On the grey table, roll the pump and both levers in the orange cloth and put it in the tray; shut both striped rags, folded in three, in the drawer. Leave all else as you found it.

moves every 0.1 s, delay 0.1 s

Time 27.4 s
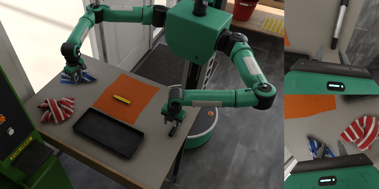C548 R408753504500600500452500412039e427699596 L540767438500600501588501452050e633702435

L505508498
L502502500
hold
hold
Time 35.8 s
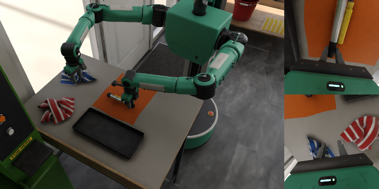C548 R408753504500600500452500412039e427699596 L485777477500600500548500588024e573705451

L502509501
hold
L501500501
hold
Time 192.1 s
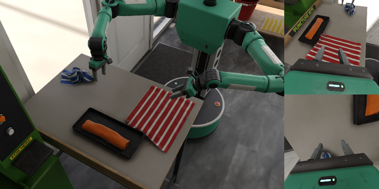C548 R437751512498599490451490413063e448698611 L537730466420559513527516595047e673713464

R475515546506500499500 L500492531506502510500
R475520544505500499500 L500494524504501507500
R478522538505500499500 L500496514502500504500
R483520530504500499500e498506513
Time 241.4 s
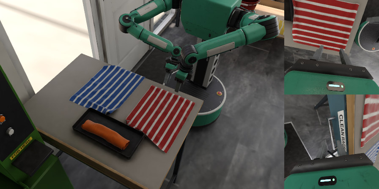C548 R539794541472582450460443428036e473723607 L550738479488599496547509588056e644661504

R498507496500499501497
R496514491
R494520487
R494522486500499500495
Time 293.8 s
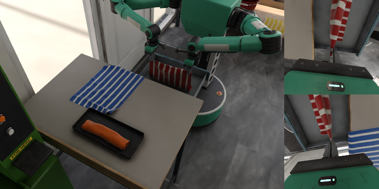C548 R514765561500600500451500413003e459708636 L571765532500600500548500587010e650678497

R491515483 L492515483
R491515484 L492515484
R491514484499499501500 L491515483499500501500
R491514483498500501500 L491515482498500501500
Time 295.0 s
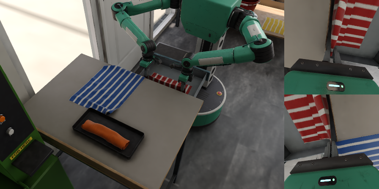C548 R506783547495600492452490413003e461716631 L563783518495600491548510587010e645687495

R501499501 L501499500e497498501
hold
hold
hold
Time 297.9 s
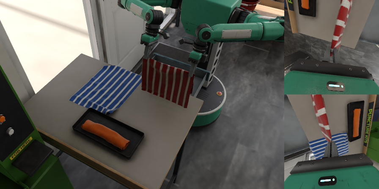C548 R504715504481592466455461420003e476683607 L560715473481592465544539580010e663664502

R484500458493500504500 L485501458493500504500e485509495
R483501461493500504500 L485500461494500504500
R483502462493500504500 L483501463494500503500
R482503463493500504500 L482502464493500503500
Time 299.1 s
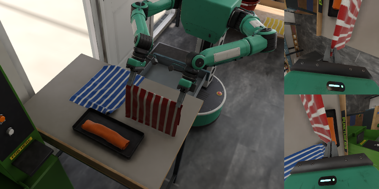C548 R486720462471579446462439431003e496690585 L542720431470579446538561569010e644674499

R500499502499500501500
hold
hold
hold
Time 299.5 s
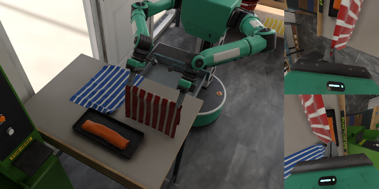C548 R486720463470578446462438431003e495690585 L542720432470579446538562569010e644674499

hold
R500499502
L499498503
hold
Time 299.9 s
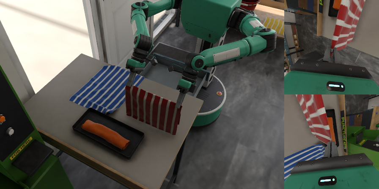C548 R486720463470579446462438431003e495690585 L542720432470579446538562569010e644674499

hold
hold
hold
hold
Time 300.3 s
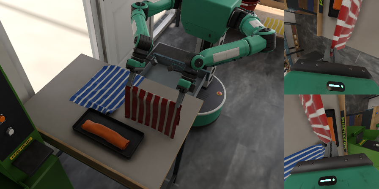C548 R486720463470579446462438431003e495690585 L542720432470579446538562569010e644674499

hold
hold
hold
hold
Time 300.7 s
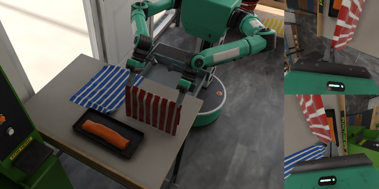C548 R486720463470579446462438431003e495690585 L542720432470579446538562569010e644674499

hold
hold
hold
hold
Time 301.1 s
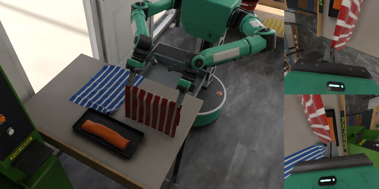C548 R486720463470579446462438431003e495690585 L542720432470579446538562569010e644674499

hold
hold
hold
hold
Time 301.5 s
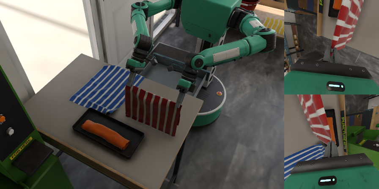C548 R486720463470579446462438431003e495690585 L542720432470579446538562569010e644674499

hold
hold
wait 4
R501502504 L501502503
R502506506501500499500 L502506505
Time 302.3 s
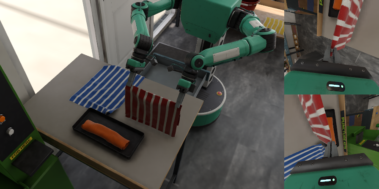C548 R486720463470579446462438431003e495691586 L542720432470579446538562569010e644674499

R502508507 L503508506501500500500
R504508508501500499500 L504508508502500499500
R506507511502500499500 L505507511502500499500
R507506515502500499500 L507505515502500499500
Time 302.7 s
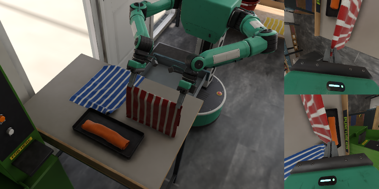C548 R488724466471580448461440430003e492692587 L543724435471580448539560570010e646675498

R509505518502500498500 L510504518503500498500
R511504521503500498500 L511504521504500498500
R512504523504500498500 L511504523504500498500
R512506523505500498500 L512505523504500497500
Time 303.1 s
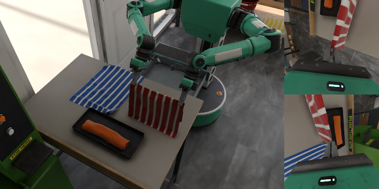C548 R492727474473583451460444427003e487692592 L548727443473583452540555573010e652674498

R512508523505500497500 L512507522504500497500
R512509523505500497500 L512509522505500497500
R512511523505500497500 L512511523506500497500e507499500
R512513523505500497500 L512512524506500497500
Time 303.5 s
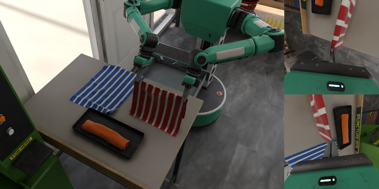C548 R496730482476587457458451424003e484692595 L552730451476587457542549576010e655674498

R512514524506500496500 L512513524505500497500
R513514524506500496500 L513514524506500496500
R514514524507500496500 L514513524507500496500
R514514526508500496500 L514513526508500496500
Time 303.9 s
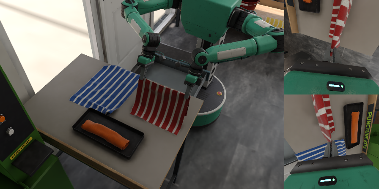C548 R503737493481592466456461419003e479694599 L558737462481592466544539581010e660674498

R514513527508500496500 L514513527508500496500
R514512526508500495500 L513513526508500496500
R512511522507500496500 L512511522507500496500
R509509517505500497500 L509508517505500497500e500501500
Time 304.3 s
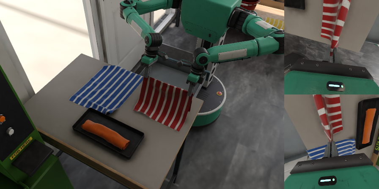C548 R508743503487596476454473416003e477697602 L564743472486596476546527584010e663676497

R505505510503500498500 L505504510503500498500
hold
hold
hold
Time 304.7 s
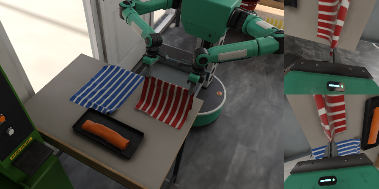C548 R509744505488597479453476415003e476697602 L565744475488597479547524585010e663676497

hold
hold
hold
hold
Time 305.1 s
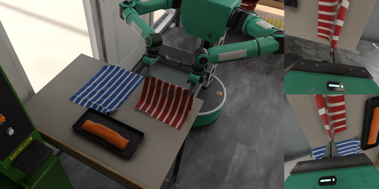C548 R509744505488597479453476415003e477697602 L565744474488597479547524585010e663676497

hold
hold
hold
hold
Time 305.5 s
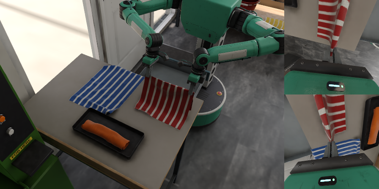C548 R509744505488597479453476415003e477697602 L565744474488597479547524585010e663676497

hold
R503501506 L503502506
R505503511501500499500 L505506510
R507505513 L507510513501500499500
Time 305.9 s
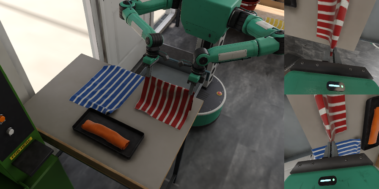C548 R510745507489597479453476415003e476698603 L566746476488597479547524585010e664676497

R507507513 L507513514
R506511512 L506515512
R505515511 L505516510499500501500
R505519510499500501500 L505517510498500501500
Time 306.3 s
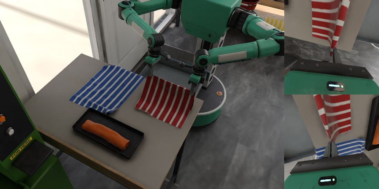C548 R513750512489597479453477415003e474700606 L569752481488597479547524585010e666678497

R506522511498500502500 L505519510498500501500
R506523512497500501500 L506520512498500502500
R507523513497500501500 L507520514497500502500e501504499
R508523514497500501500 L507520515496500502500
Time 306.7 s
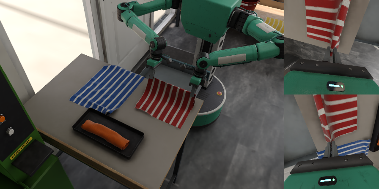C548 R515760516487596476454472416003e471705608 L571761486486596476546528584010e668681496

R508522515497500502500 L507520515496500502500
R508523515496500502500 L508520514497500502500
R508521514496500502500e496508505 L508519513496500502500
R506519512496500502500 L506517512496500502500
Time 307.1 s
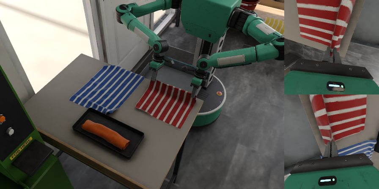C548 R519770522484594470454466418003e469709611 L574770491483594470545534582010e669684495

R505514510496500502500 L505513510496500502500
R503508506 L503507506
hold
hold
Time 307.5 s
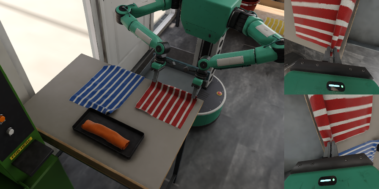C548 R520774524482593467455463419003e469711613 L576774494482593467545538581010e669686495

hold
R501499501
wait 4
R500499501500500500529 L500499501500500500522
hold
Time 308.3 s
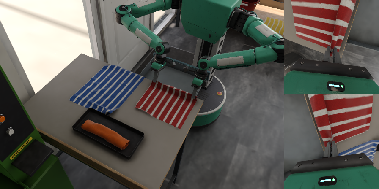C548 R520774524482593467455463419003e469711613 L576774494482593467545537581010e669686495

hold
hold
hold
hold
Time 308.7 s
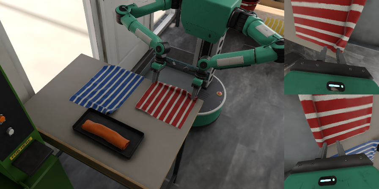C548 R520774524482593467455463419032e469711613 L576774494482593467545537581032e669686495

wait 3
R503486505498500501507 L502486505498500501507
R505474509497500502512 L505473509497500502512e508486504
R507469512496500502500 L507469513496500502500
R508474515495500503500 L508474515495500503500
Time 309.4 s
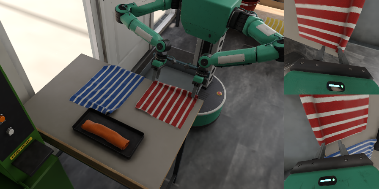C548 R521769526481592465456460420044e468708614 L576769495480592465544540580044e671683496

R510485518493500504500 L509485518493500504500
R512495521492500505500 L512494521492500504500
R513499525490500505500 L513499525490500505500
R514499527489500506500 L514500526489500506500e498503499
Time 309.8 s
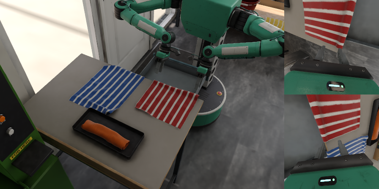C548 R526762534475586455459448425044e466705617 L581762504475586455542551575044e676681497

R513499524490500506500 L513499524490500506500e495503499
R511500518492500504500 L510498519492500505500
R506500510496500502500 L505500511
R502500504
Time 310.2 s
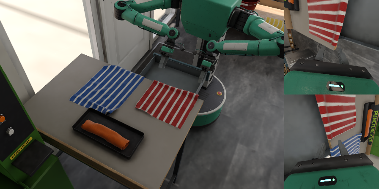C548 R530762543469577444463436432044e466707618 L586762512469577445537563568044e675682497

R500499501500500500500 L500499500
hold
R500501500500500500506 L500500500499500500506
R497508495 L498508496
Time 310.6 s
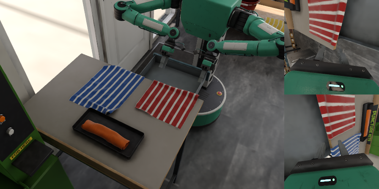C548 R530762544469577444463436433044e466707618 L586762513469577444537564567044e674683497

R493516488500500500505 L495517491500500500509
R491522483 L492522487
R490524482 L491524486500500500500e489513496
R490523483 L491523486e490513496
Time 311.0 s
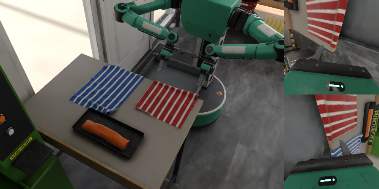C548 R528768539469577444463436433054e466711617 L584768509469577444537564567054e673687495

R491520484 L491520486e496519496
R492517487 L493517487e502523496
R494513489 L495513489e500519498
R497507494 L497507494
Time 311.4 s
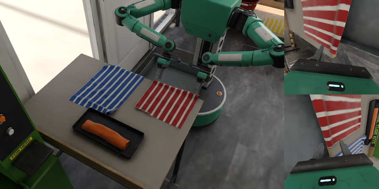C548 R524778531469577444463436433054e467717616 L580778502469577444537564567054e671696493

hold
hold
hold
R500499501500500500460 L500499501500500500460
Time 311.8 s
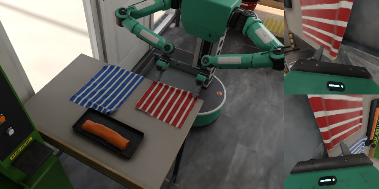C548 R523780530469577444463436433054e467717616 L579779501469577444537564567054e671697493

R500499501500500500460 L500499501500500500460
R500499501500500500460 L500499501500500500460
R501499501500500500471 L500499501500500500473
hold
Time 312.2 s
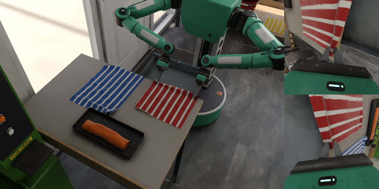C548 R523780530469577444463436433011e467717616 L579779501469577444537564567011e671697493

hold
R500499501
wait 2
R504493506498500501521
R507487512495500503540
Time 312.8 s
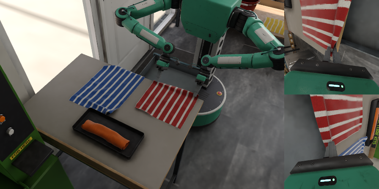C548 R524779531469576443463435433001e467717616 L579780501469577444537564567009e671696493

R508485514493500504500e500495500
R507488512493500504521
R504496507492500505500
R502504504490500505500
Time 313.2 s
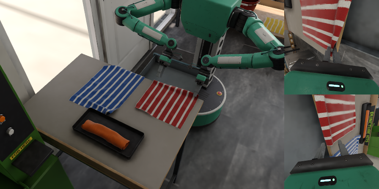C548 R526774535465569436467427440044e467715616 L579779501469577444537564567009e671696493

R501508502490500505500
R500509501492500504500
R498509497496500503500e503505496
R496507493e501497496
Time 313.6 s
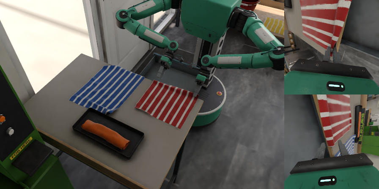C548 R526778535460557428472418450044e468721615 L579779501469577444537564567009e671697493

R495505491e501497497
R494503492e500500500
R496502496
R499500499
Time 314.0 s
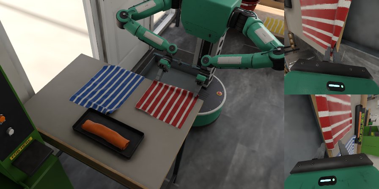C548 R524780531460557428473418450044e469720614 L579780501469577444537564567009e671697493

hold
hold
R500502500e502495496
R499505499e502493495
R499503498e501493496
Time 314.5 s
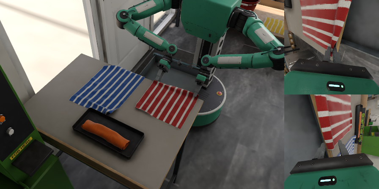C548 R524781531460557428473418450044e469719613 L579779501469577444537564567009e671696493

R499499499
R499495500
R499492500
R500490500
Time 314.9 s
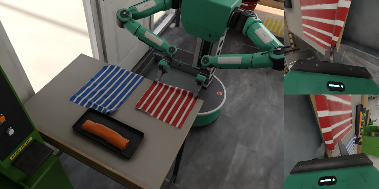C548 R524781530460557428473418450044e469718613 L579780501469577444537564567009e671697493

R501489501
R501490501
R500492501
hold
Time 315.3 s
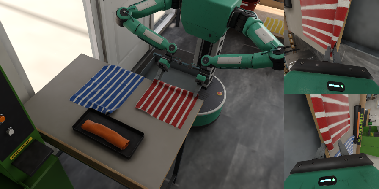C548 R524777530460557428473418450044e469715613 L579779501469577444537564567009e671696493

hold
R500499501
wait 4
R499499501
hold
hold
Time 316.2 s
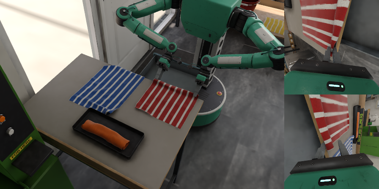C548 R523776530460557428473418450044e469715613 L579780501469577444537564567009e671697493

hold
R500499500503500498500
R500500499508500495500
R499501499511500493500
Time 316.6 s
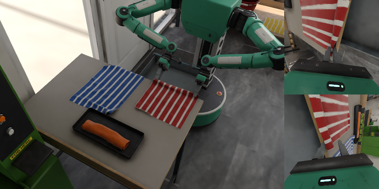C548 R523776529462563432470422445044e468713614 L579779501469577444537564567009e671696493

R499502499513500493497
R499503500515500492497
R499502499515500492500e500488498
R499502500514500492500
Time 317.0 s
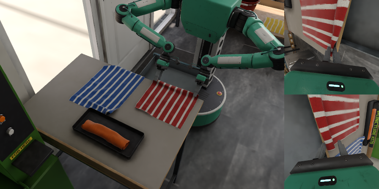C548 R523778529470579447462439431041e468709614 L579779501469577444537564567009e670696493

R499502500514500492500
R500503500515500491500
R500503500515500491497
R500503500515500492500
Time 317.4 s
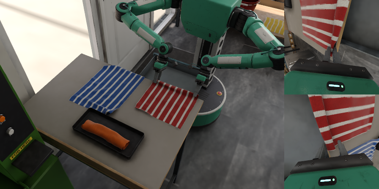C548 R522779528481592466456461419038e469707612 L579780501469577444537564567009e670696493

R499504500514500492500
R500503500512500493500
R500502501510500495500
R500501501505500497500
